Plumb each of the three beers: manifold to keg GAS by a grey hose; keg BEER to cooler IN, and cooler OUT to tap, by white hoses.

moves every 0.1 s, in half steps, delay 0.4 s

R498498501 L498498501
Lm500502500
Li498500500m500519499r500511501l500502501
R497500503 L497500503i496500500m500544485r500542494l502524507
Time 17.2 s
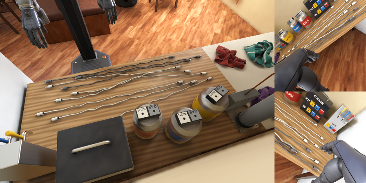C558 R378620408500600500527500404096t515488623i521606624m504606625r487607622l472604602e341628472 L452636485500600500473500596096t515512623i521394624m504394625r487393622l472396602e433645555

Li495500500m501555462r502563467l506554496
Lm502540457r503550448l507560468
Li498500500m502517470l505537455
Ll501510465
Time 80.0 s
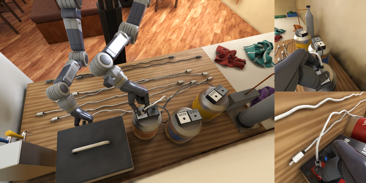C558 R435670295491561422584547527003t515534624i516559625m507545562r490543556l478542550e415648398 L506627306516580442402508483000t528463622i516442625m507455562r490456555l478458550e490609404

L501508504502500506500
L504502505503500507500
L503490503500500504500t493483492i504518490
Lt492490497i502512495
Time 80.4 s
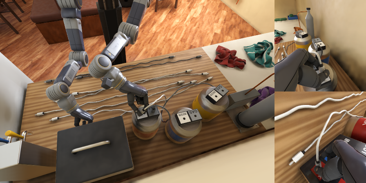C558 R435670295491561422584547527003t515534624i516559625m507545562r490543556l478542550e415647398 L505629306519579442402511484000t530460621i516444625m507455562r490456555l478458550e490609404

Lt491497500i501504499
Lt491498500
Lt492495499i500508497
hold
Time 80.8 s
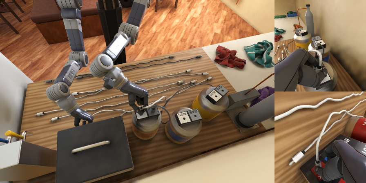C558 R435670295491561422584547527003t515534624i516559625m507545562r490543556l478542550e415648398 L505629306515581443402507483000t526455620i518452622m507455562r490456555l478458550e491609404

Lt494494498i501508497
R501498502
hold
hold
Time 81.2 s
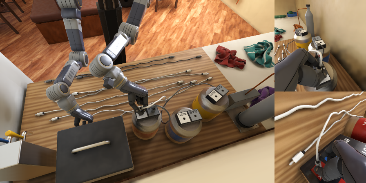C558 R435670295491561422584547527003t515534624i516559625m507545562r490543556l478542550e415648398 L505629306515581443402507483000t525457622i517450624m507455562r490456555l478458550e490609404

hold
Rt502525490i505474488 Lt495494498
R501498502497502499500t500511497i502489496
R501500502496504500500t500499500i500501500 Li501508497
R500502504496504500500t500498500i500502500
R497502514498504501500t500497500i499502500
R494502524498504501500
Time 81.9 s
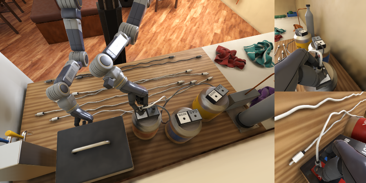C558 R435670295491561422584547527003t515534624i516559625m507545562r490543556l478542550e415648398 L505629306515581443402507483000t525456621i517450624m507455562r490456555l478458550e490609404

R493500526 Lt496494498i501508497
R496500523
R499500513
Ri500499500m500500502r500499502l500499501 Lt496493497
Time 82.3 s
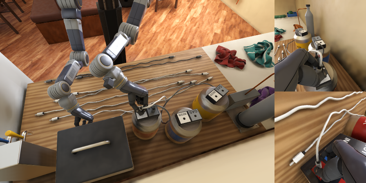C558 R434671297489559420585547523008t515531624i515563626m507545562r490543556l478542550e415650402 L505629306515581443402507483000t525456621i517449624m507455562r490456555l478458550e490609404

Rm500499507r500497503l501498505 Li501507497
Rt501505500i501495500m499498512r500498510l501497509
Ri501495500
Rt500504500l500500504 Lt497494498
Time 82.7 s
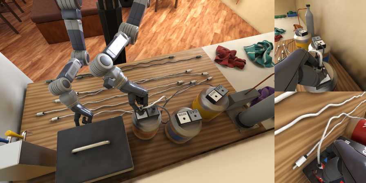C558 R433671300488559420585547522008t515531624i515563625m507545562r490543556l478542551e415652404 L505629306515581443402507483000t525456621i517449624m507455562r490456555l478458550e490609404

Ri500497499m500501501r500500501
Rt501505498i501493497m500501498r500500498l500501498
Rt501510496i502488495m500500497r500500497 Li501507498
Rt501510496i502488496m500500497r500500497l501500497
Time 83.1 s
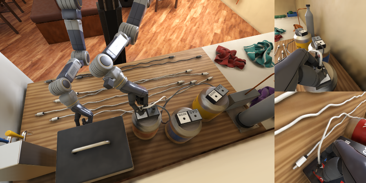C558 R433671300488559420585547522002t515534624i516560626m506543573r490540564l479539559e415652404 L505629306515581443402507483000t525456621i517449624m507455562r490456555l478458550e490609404

R501498502t501506498i501493498m500500497r500500497l501501498
R503496497m500500497r500500497l501501498 Li501508497
R503496492m500500497r500500497l500500498
R506496487i501493497m500500497r500500497l500500498
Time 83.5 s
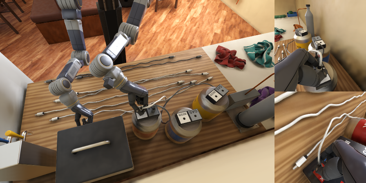C558 R434671300488559420585547522000t515538623i517556624m506544572r490540564l479540558e415652404 L505629306515581443402507483000t525456621i517449624m507455562r490456555l478458550e490609404

R506496483t500508498i501492497m500500497l500500498
R507494480t499508497i501492497m500500497r500501497l500501498
R506488478t499509497m500500497l500501498
R508486476m500500497l500501498
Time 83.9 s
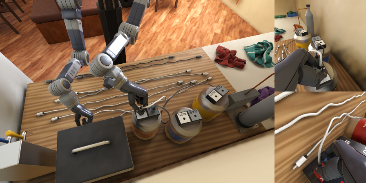C558 R434671300488559420585547522000t516538623i517555624m506544569r490540561l479540555e415651403 L505629306515580443402507483000t525456621i517449624m507455562r490456555l478458550e490609404

R508484471m500501498r500501499
R508482467
R508482465
R509482464r499501499
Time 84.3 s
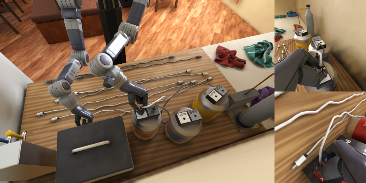C558 R434671298488560421585547523000t518539623i517551623m506544565r490541557l478541552e415650401 L505629306515580443402507483000t525456621i517449624m507455562r490456555l478458550e490609404

R510482466
R512480470493500498500
R511474474
R511472474
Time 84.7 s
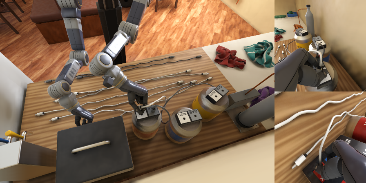C558 R434672298488562422585547524000t520540623i518550622m506545563r490542556l478542551e416649400 L505628307515580443402507483000t525456621i517449624m507455562r490456555l478458550e491609404

R509470473
R506470472
R504472473
R506474472
R509476473
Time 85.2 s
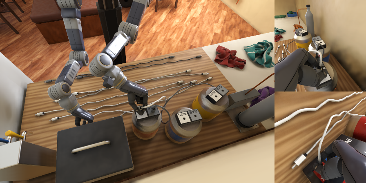C558 R434672297488562423585546524000t520540623i518550622m506545563r490542556l478542551e416648399 L505629306515580443402507483000t525456621i517449624m507455562r490456555l478458550e491609404

hold
hold
R505482485494500500500t496505498i500496499r500500501
R501490497497500499500t496498500i499504501m500499504r500500503l501498502
R501496502500500500500t495490501i497512502m500497506r500498508l500499504
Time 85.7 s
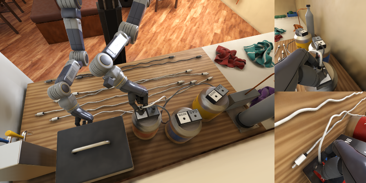C558 R434672297488562423585546524000t520541622i518551622m506545563r490542556l478542551e416648399 L505629306515580443402507483000t525456621i517449624m507455562r490456555l478458550e491609404

R500496506500500500500t495488502i497514503m500499506r500499505l500499505
R503486514500500500500t495488502i497514503l500499504
R507474523502502499500t497493501i499506501m500500502r500500502l500500502
R515456533506506500500t500498500i500502500m500500502l501500502
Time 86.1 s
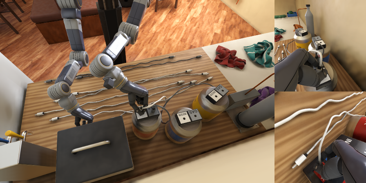C558 R434672297488562423585546524000t519539623i518552623m506544565r490542558l479540552e415649399 L506629306515581443402507483000t525456621i517449624m507455562r490456555l478458550e491609404

R521440537512510502500t501501500i500499500m500500502r500500502
R518422529514514503500m500500502r500500502l501500502
R510410520514516503500m500500502
R500406511513518506500m500500502
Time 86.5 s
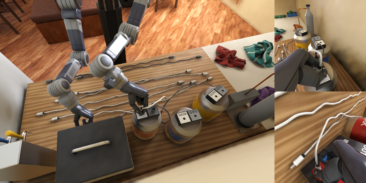C558 R435668300488563424586546524013t514526625i515567626m506543570r490541563l478540557e416650400 L506629306515581443402507483000t525456621i517449624m507455562r490456555l478458550e491609404

R494408507510518509500r500499501l500499501
R497420503506518510500
R504432499504518509500
R513448490501514508500
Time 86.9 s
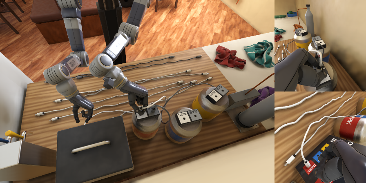C558 R437651306478570432587546519012t515528625i515566626m507543573r490541565l479540559e417646395 L505629306515581443402507483000t525456621i517449624m507455562r490456555l478458550e490609404

R518462485501510508500
R514476486
R509484490
R505490496
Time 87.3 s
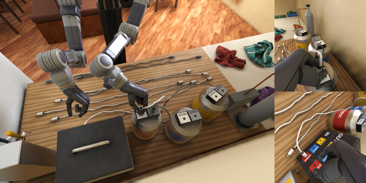C558 R436635306465571439586551509011t515528625i515566626m507543574r490540566l478539560e420636385 L505629306515581443402507483000t525456621i517449624m507455562r490456555l478458550e490609404

hold
hold
hold
L503496503
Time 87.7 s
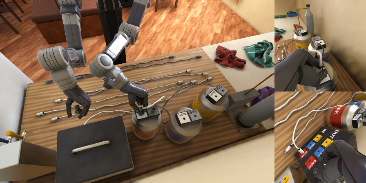C558 R439630303461570441584553507011t515528625i515566626m507543574r490540566l478539560e422630381 L505629306515581443402507483000t525456621i517449624m507455562r490456555l478458550e490609404

L501494504497500499500
L501494504496500500500
L503494501493500498500t497491497i501510496
L504494499490500497500t496493498i501508497
L503496497488500496500t497491497i501509497
L504498494488500496500t498488495i502512495
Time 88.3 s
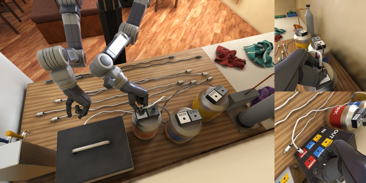C558 R439630302461570440584553507011t515528625i515566626m507543574r490540566l478539560e422629381 L506628306516580442402507483000t525456621i517449624m507455562r490456555l478458550e490609404

L506500493488500496500t498486493i503516493
L506500493490500497500t498488495i503514494
L504500499493500498500t498486494i503515494
L503498501t496494498i500509497
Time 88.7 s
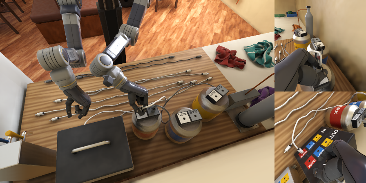C558 R439630303461570440584553507011t515528625i515566626m507543574r490540566l478539560e422629381 L506628304517576437402508483000t525456622i517449625m507455562r490456555l478458550e491612405

Lt496491496i501512495
Lt496493498i502508497
hold
Li500509496
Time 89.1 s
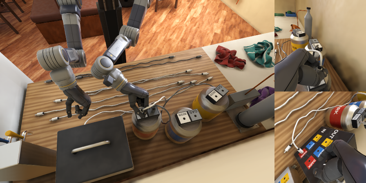C558 R439630302461570440584553507011t515528625i515566626m507543574r490540566l478539560e422629381 L507628302519570432402508482000t527456621i519449625m507455562r490456555l478458550e491614406

Lt496492497
hold
hold
L501500504i501509497
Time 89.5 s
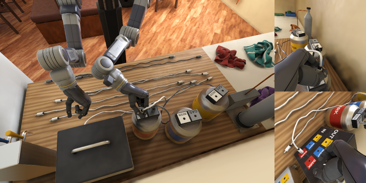C558 R439630303461570440584553507011t515528625i515566626m507543574r490540566l478539560e422629381 L507628302519570431402508482000t526457622i518449625m507455562r490456555l478458550e491614406

L502502506
L504504505
L503502503
L501500504
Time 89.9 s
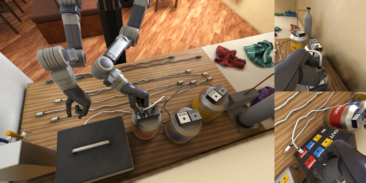C558 R439630303461570440584553507011t515528625i515566626m507543574r490540566l478539560e422629381 L507628302519570431402508482000t525456621i517449624m507455562r490456555l478458550e491614406

L498500505
L500502504
L503502503
L503504503
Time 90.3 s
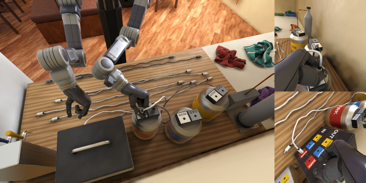C558 R439630303461570440584553507011t515528625i515566626m507543574r490540566l478539560e422629381 L507629302519570431402508482000t525456622i517449625m507455562r490456555l478458550e491614406

L503508503t498491496i502511495
L501510504t498488495i503514494
L502510506t498485494i503516493
Lt497483492i503519491
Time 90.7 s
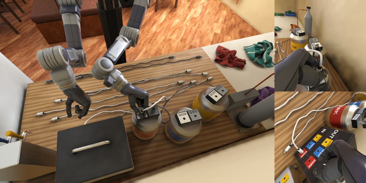C558 R439630303461570440584553507011t515528625i515566626m507543574r490540566l478539560e422629381 L506629302519570431402508482000t525456622i517449625m507455562r490456555l478458550e491615406

Lt497481490i503522488
Lt497479489i505524487
Li505522488
Li504521490
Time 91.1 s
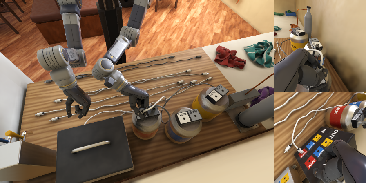C558 R439630303461570440584553507011t515528625i515566626m507543574r490540566l478539560e422629381 L507630302519570431402508482000t528455621i519449625m507455562r490456555l478458550e492615406

L500504504
L500500504
L501498504i505523488
L501494504499500498500
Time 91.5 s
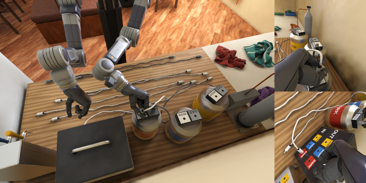C558 R439630303461570440584553507011t515528625i515566626m507543574r490540566l478539560e422629381 L507630302519570431402508482000t528454620i517452623m507455562r490456555l478458550e492615406

L503492503495500493500
L503492503493500488500t496482491i504519490
L503494503491500482500t495489496i502511495
L503494501489500477500t494494499i501506498
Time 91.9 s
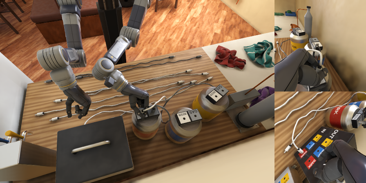C558 R439630303461570440584553507011t515528625i515566626m507543574r490540566l478539560e422629381 L507630302518570431402508482000t528454620i517450624m507455562r490456555l478458550e492615406

L503494501487500473500
L503496503489500472500
L503498503489500477500t496493497i502509496
L503498503490500480500
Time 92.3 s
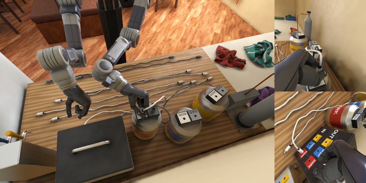C558 R439630303461570440584553507011t515528625i515566626m507543574r490540566l478539560e422629381 L507629302524565428403516481000t527455620i517451624m507455562r490456555l478458550e492617407

L503500503494500485500
L503500503496500489500i501509497
hold
hold
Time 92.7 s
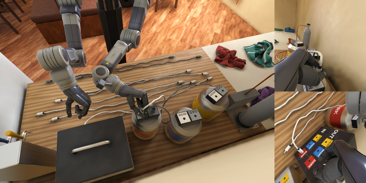C558 R439630302461570440584553507011t515528625i515566626m507543574r490540566l478539560e422629381 L508628302536553423408533479000t526455621i517449625m507455562r490456555l478458550e493619408

hold
hold
L500500504
hold
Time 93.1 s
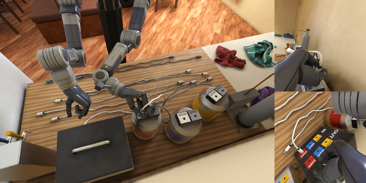C558 R439630303461570440584553507011t515528625i515566626m507543574r490540566l478539560e422629381 L508628301541547422411540478000t526455621i517449625m507455562r490456555l478458550e493619408

L500500504
L501502504
L505502502
L505502502t497490496i502512495
L501504504t497487495i503515494
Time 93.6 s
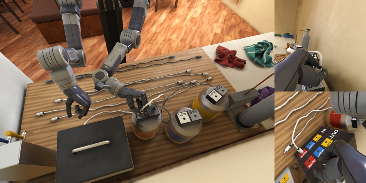C558 R439630303461570440584553507011t515528625i515566626m507543574r490540566l478539560e422629381 L508628301541547422411540478000t526456621i517449625m507455562r490456555l478458550e493619408

L500506504t497484493i503517492
L500508506t498482491i504520490
L502510506t497480490i504523488
L503512503t497479489i504523488
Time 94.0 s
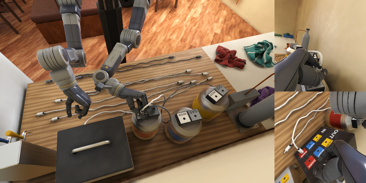C558 R439630303461570440584553507011t515528625i515566626m507543574r490540566l478539560e422629381 L508629301541547422411540478000t526455621i517450625m507455562r490456555l478458550e493619407

hold
hold
hold
L500510506
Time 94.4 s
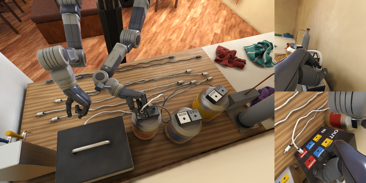C558 R439630303461570440584553507011t515528625i515566626m507543574r490540566l478539560e422629381 L508629301541546421411540478000t527454620i517451624m507455562r490456555l478458550e493619408

hold
L500512504
L499512503
L501512502
L503508503
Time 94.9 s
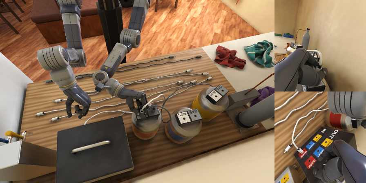C558 R439630303461570440584553507011t515528625i515566626m507543574r490540566l478539560e422629381 L508629301541547421411540478000t528453620i517451624m507455562r490456555l478458550e493619407

L504510505
hold
L502510506
hold
